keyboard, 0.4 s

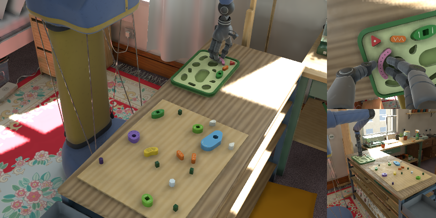R 295 1146 1838, -2 100 -1, -74 -2 -67, 23, tips 0 -24 177, 15 22 178, -15 22 178. Base. Camera 1185, 1 63 78, 100 -1 0

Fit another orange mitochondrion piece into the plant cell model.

> r5 z3
